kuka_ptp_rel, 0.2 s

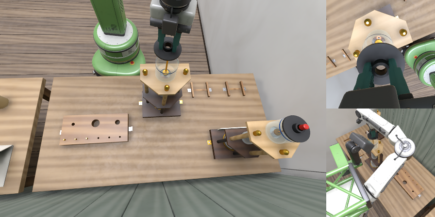R joints -11 107 -82 97 108 -96 117, 655 442 1201, 0 0 -100, -13 -99 0, 29. Torso joints 467. Base. Camera 963 424 1541, -31 4 -95, -7 100 7

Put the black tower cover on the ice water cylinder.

PTP_REL {A1 -0.21, A2 -0.23, A3 -0.25, A4 -0.12, A5 -0.28, A6 0.16, A7 0.00}
GRIP(0.0)
